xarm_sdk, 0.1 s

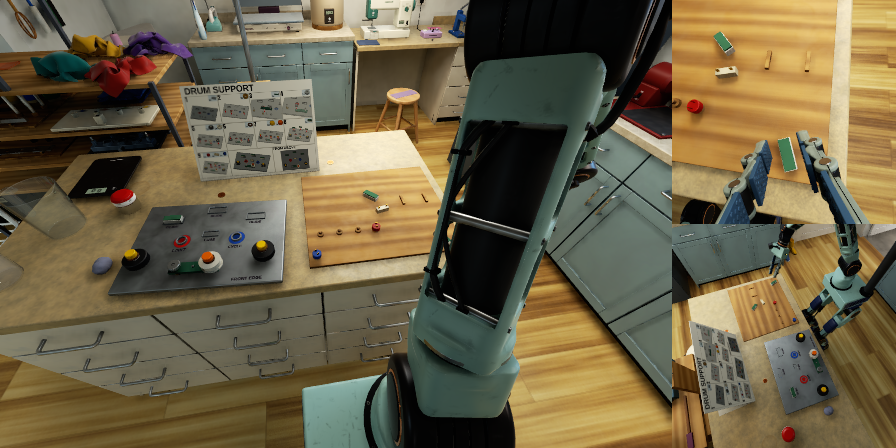R 428 -251 105, 44 17 -88, 36 -93 0, 34. Base. Camera -2 123 611, 66 -10 -75, -15 -99 0
arm.set_servo_cartesian([428.0, -250.7, 104.7, -179.8, -28.1, 21.2])
arm.set_gripper_position(210)
base.move(0.0, 0.0, 0.0)

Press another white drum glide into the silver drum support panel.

arm.set_servo_cartesian([428.0, -249.7, 105.1, -180.0, -28.0, 21.3])
